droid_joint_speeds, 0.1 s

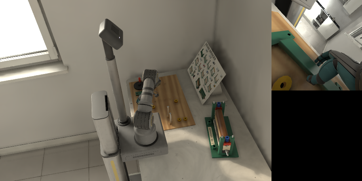R joints -67 55 6 88 -143 -57 45, 94 412 769, 0 0 -100, -100 -1 0, 44, tips 13 12 104, 18 69 106, 3 66 106. Torso joints 540. Base. Camera 13 -1085 2283, 2 74 -67, 98 -13 -12

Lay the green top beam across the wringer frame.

[-0.02, -0.01, -0.02, 0.04, 0.03, 0.01, -0.03, 0.56, 0.000, 0.013, 0.000, 0.000, 0.000, 0.000, 0.000, -0.015, 0.000, 0.000, 0.000, 0.000, 0.00]
